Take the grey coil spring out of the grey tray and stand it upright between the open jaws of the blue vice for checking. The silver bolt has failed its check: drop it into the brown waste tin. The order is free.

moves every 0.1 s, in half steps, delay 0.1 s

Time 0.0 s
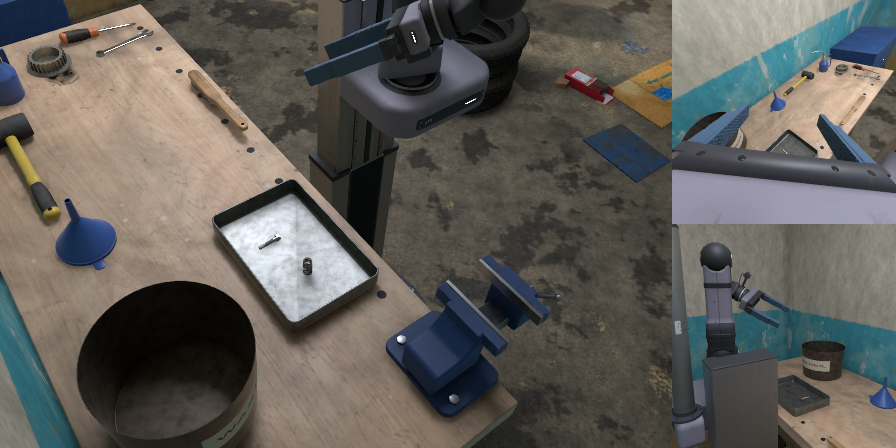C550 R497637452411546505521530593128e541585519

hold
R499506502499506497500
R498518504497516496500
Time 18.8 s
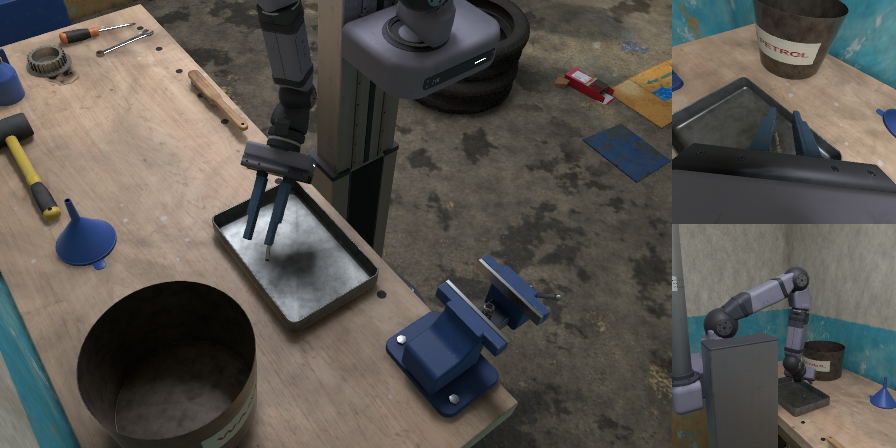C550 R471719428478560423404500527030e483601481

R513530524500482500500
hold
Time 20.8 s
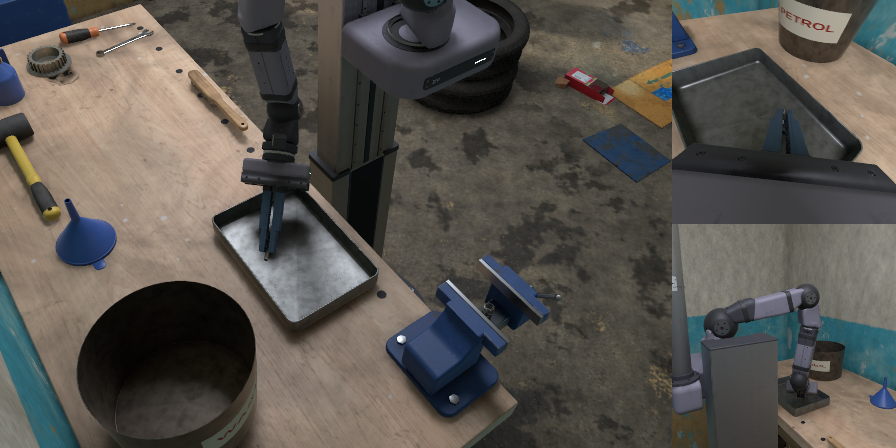C550 R473732432490561421401500513007e476614486

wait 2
R498478495
R496452487499502502500
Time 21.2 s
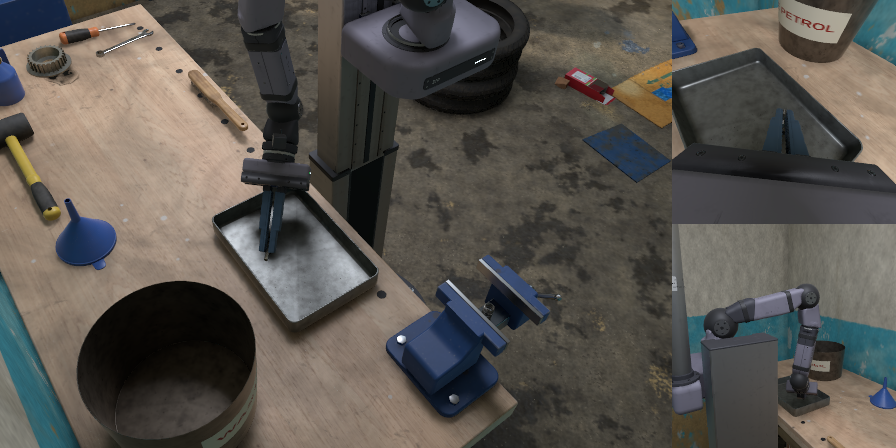C550 R473732432490561421401500513007e476612486

R487430467497504501500
R479420447497506501500
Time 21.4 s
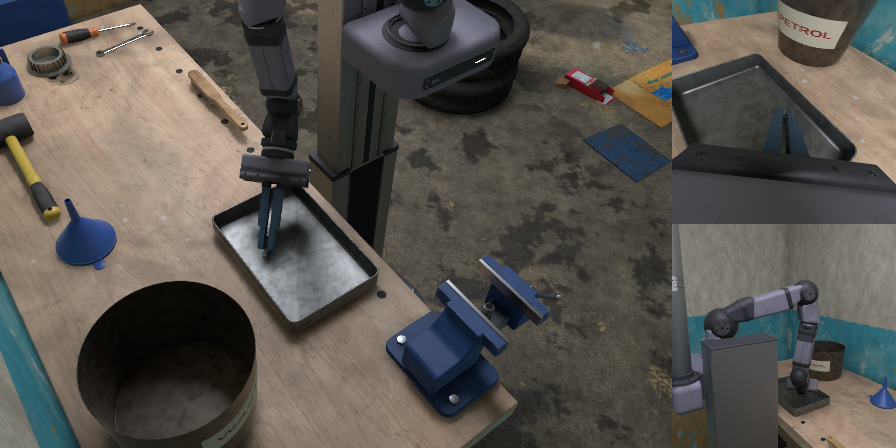C550 R473727431489560421401500514007e478609486

R475416434497508501500
R473416428497508501500
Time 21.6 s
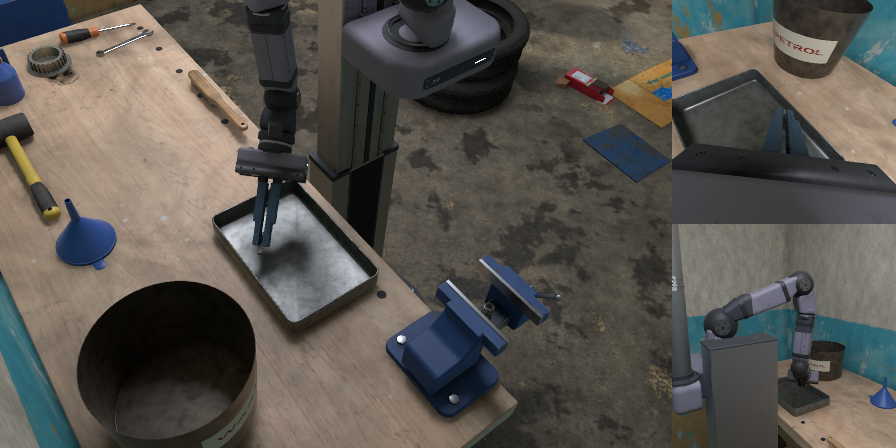C550 R471719426487560421401500516007e482601483

R474418427496508500500
R472420426496508500500
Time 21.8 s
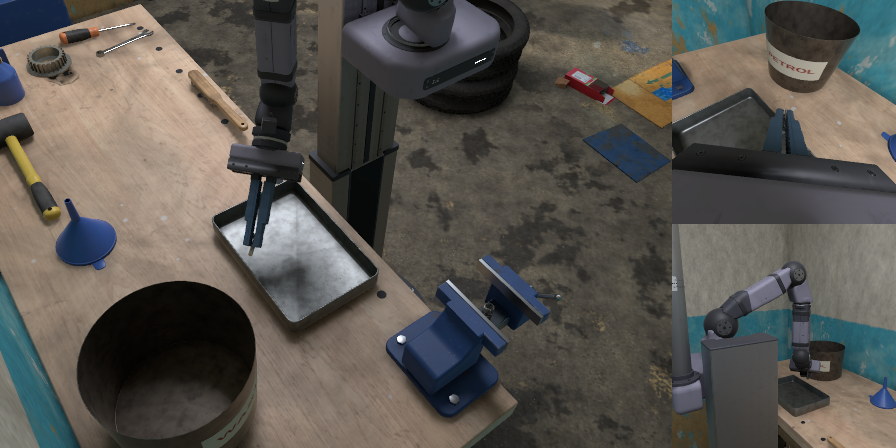C550 R468710418485559421402500519007e489593480

R472420426496510503500
R472420426496510503500
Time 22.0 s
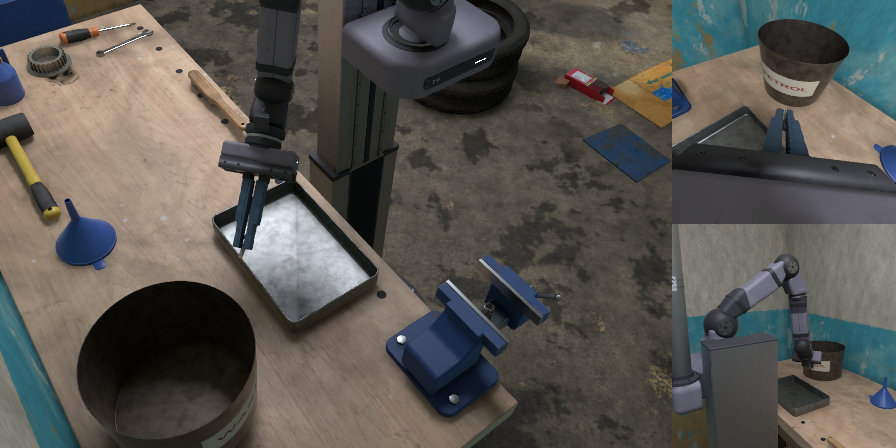C550 R464699408482558420403500522007e498585478

R472426421497510501500
R469436415496510500500
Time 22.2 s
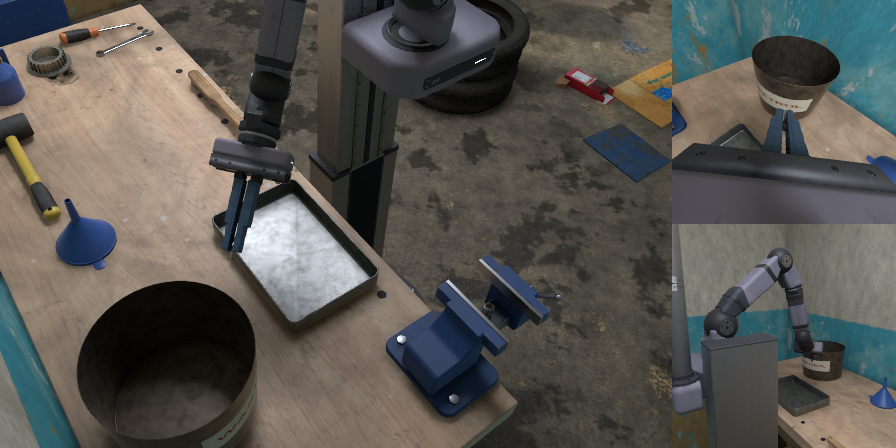C550 R462693402479557421403499525007e500583477

R466460407497508501500
R465486400497508501500
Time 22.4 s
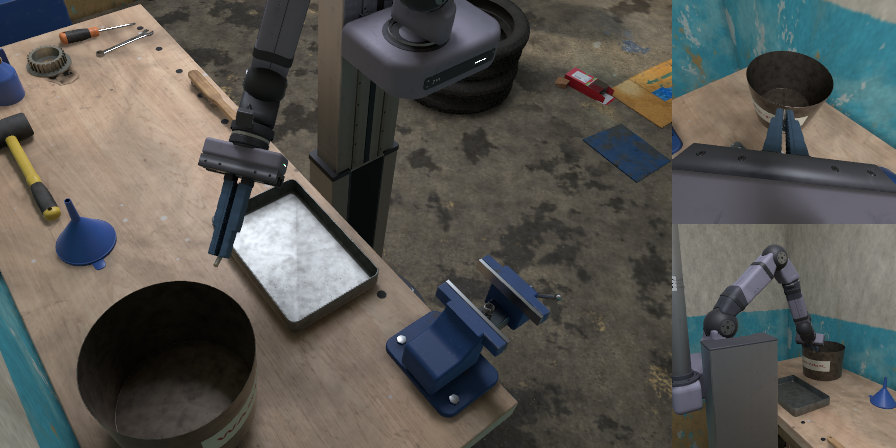C550 R459686393476556421404500529007e504581475

R466510398497508501500
R468528403496508503500
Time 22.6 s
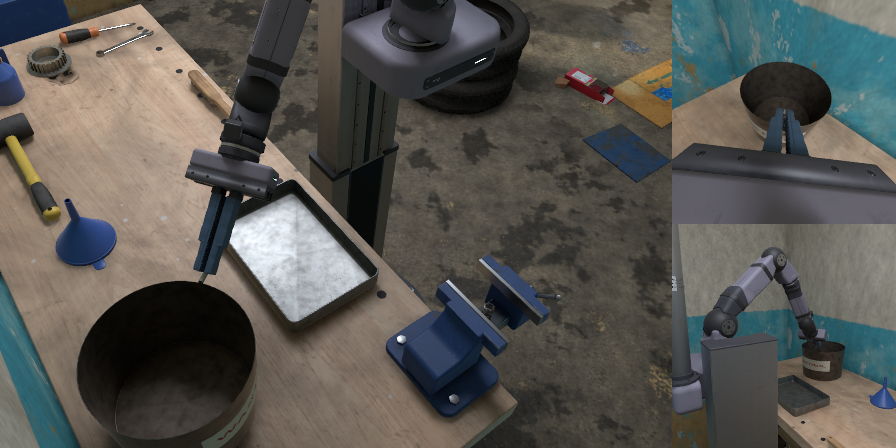C550 R455684382474556421405500531007e505584471

R473546420
R478558436
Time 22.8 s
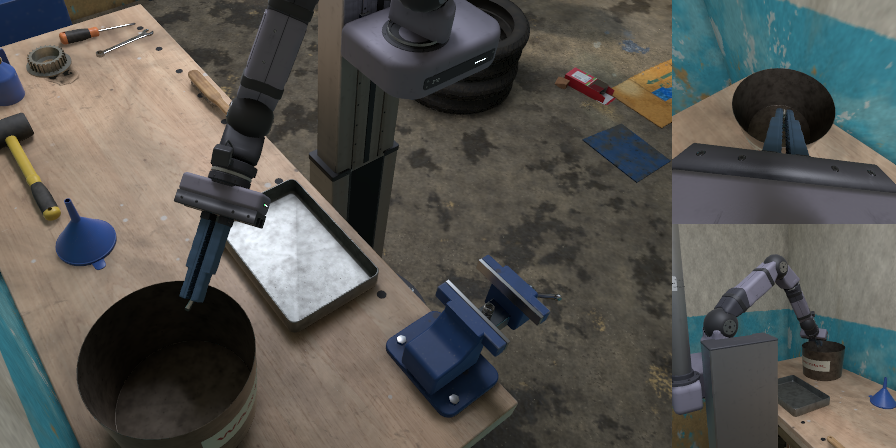C550 R451688369471554421406500534007e503594462

R484554456
R489538472
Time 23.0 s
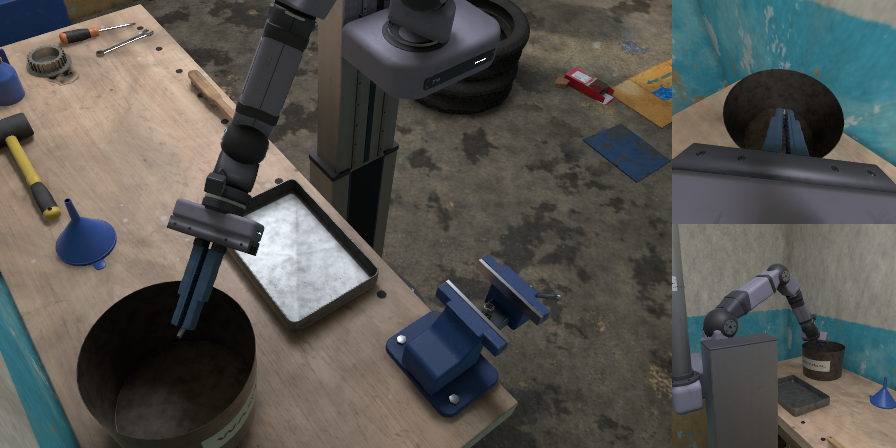C550 R449692364471554421406500534007e502598460

R495520488
hold
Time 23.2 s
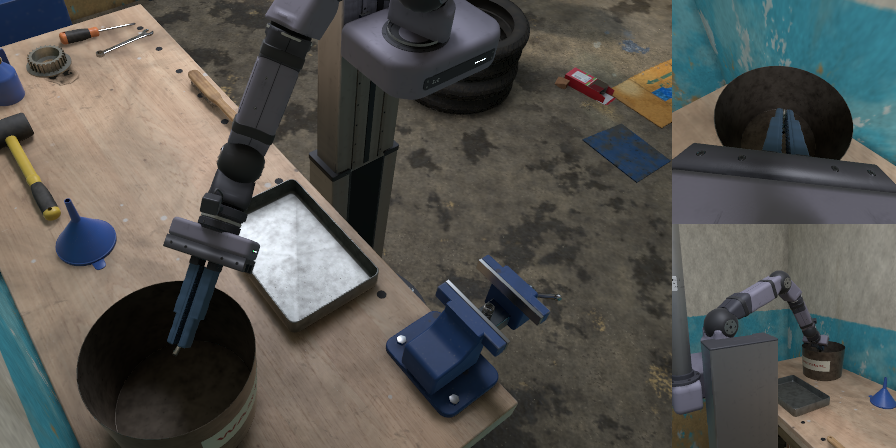C550 R448697361471554421406500535007e501603458

hold
hold
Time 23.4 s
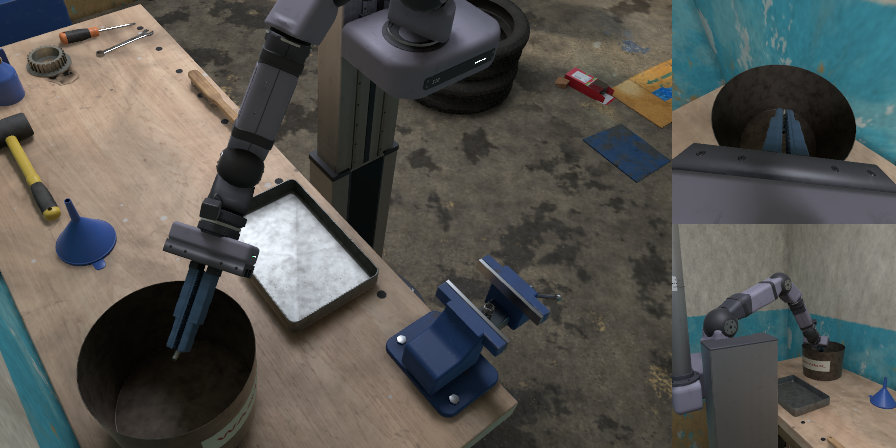C550 R448697360471554421406500535007e501604457

hold
R500500500501500498528
hold
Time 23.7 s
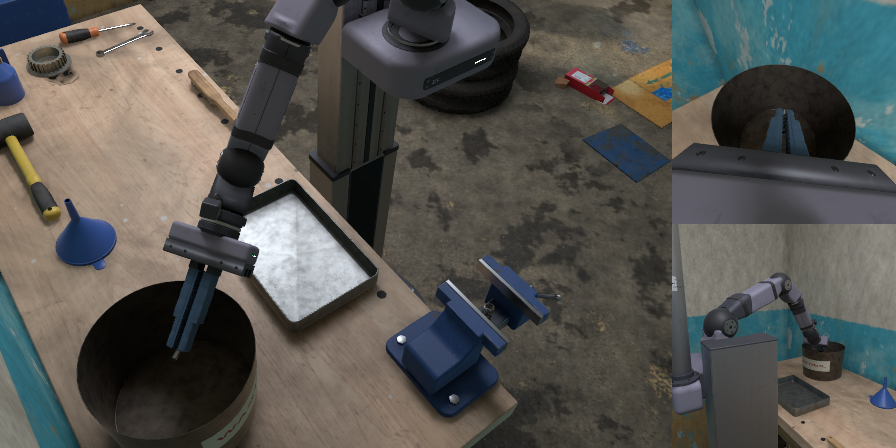C550 R447697361471554421406500535007e501604457

R500500500500500500500
hold
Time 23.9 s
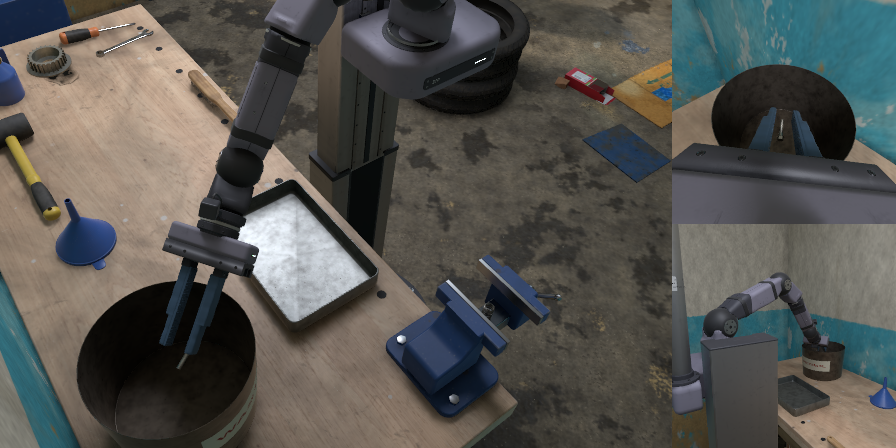C550 R447697360471554421406500535035e501604457

R503492508500500500535
R507478521
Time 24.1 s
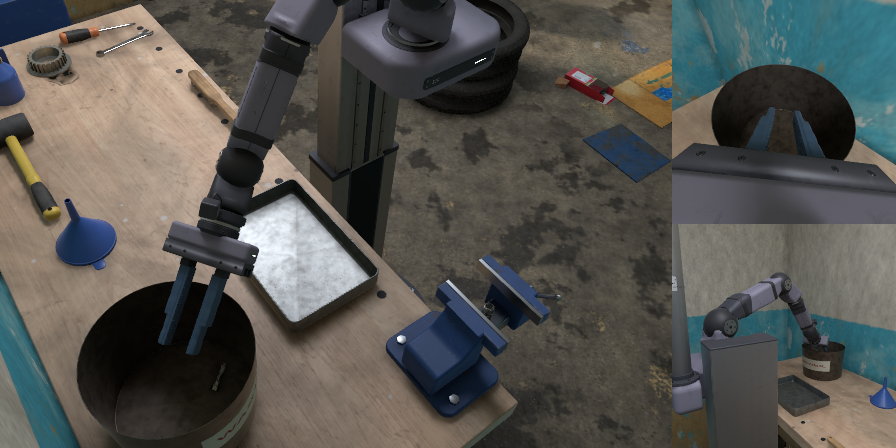C550 R447697361471554421406500535035e501604457

R513458540
R519442556
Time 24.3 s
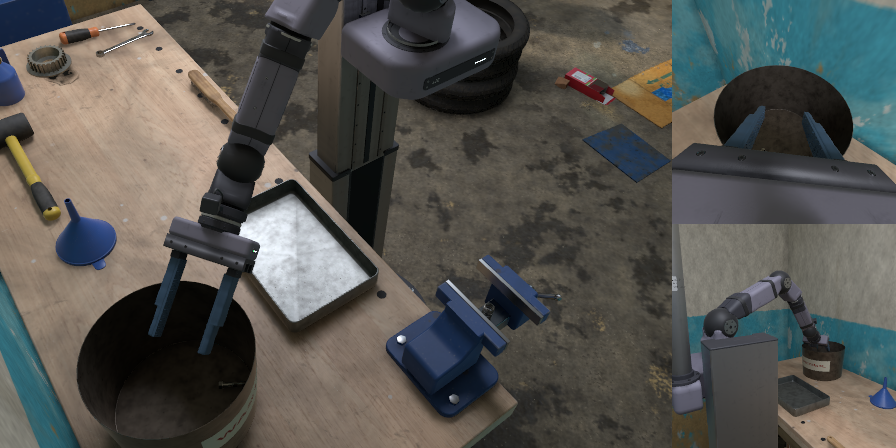C550 R448695362471554421406500535070e501601459

R521436562
R521440560
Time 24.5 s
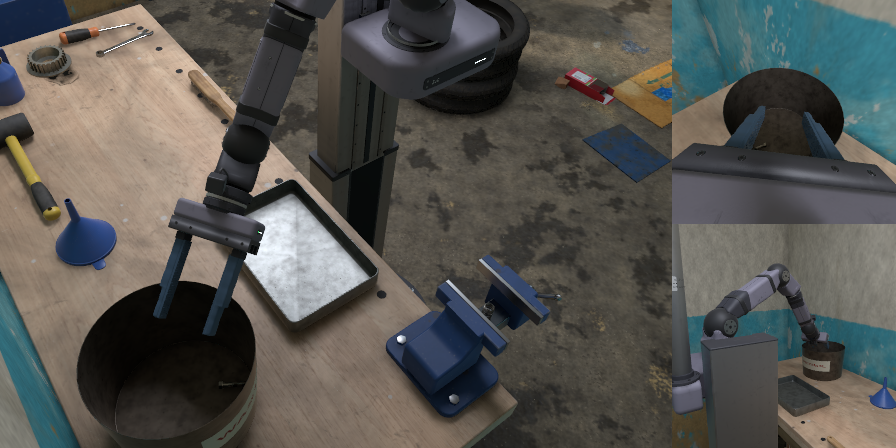C550 R450689368471554421406500535070e503594462

R518452549
R512464535
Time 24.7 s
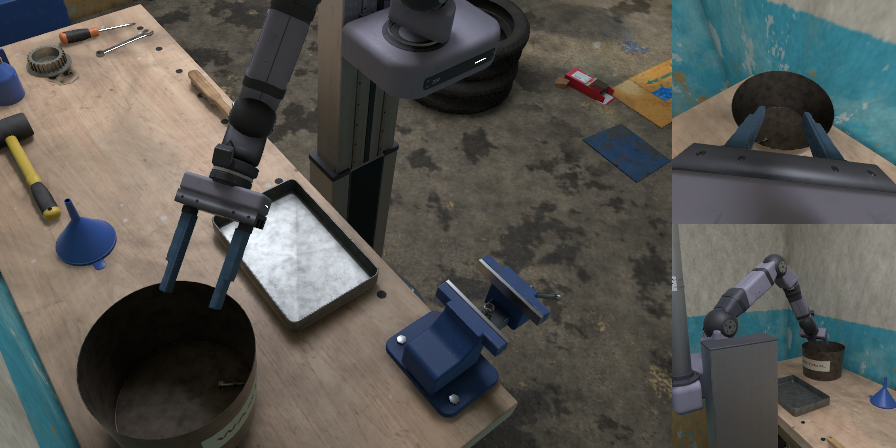C550 R453683375471554421406500535070e506586467

R508480520
R504492509
